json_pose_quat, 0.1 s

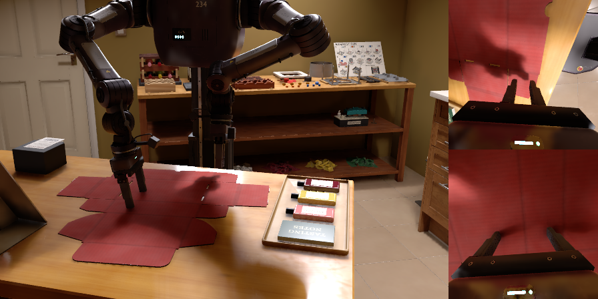R 535 -51 926, -1 17 -99, 100 7 0, 100. L 312 132 951, 27 2 -96, -96 -7 -27, 26. Base. Camera 1645 438 1445, -93 -20 -31, -21 98 0
{"right": {"position": [0.535, -0.051, 0.926], "rotation": [0.062, -0.679, -0.729, -0.059], "gripper": 0.100}, "left": {"position": [0.312, 0.132, 0.951], "rotation": [0.101, -0.726, 0.674, -0.092], "gripper": 0.026}, "base": [0.000, 0.000, 0.000]}

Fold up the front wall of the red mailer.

{"right": {"position": [0.535, -0.053, 0.911], "rotation": [0.057, -0.676, -0.732, -0.064]}, "left": {"position": [0.325, 0.085, 0.948], "rotation": [0.061, -0.730, 0.678, -0.056], "gripper": 0.059}}
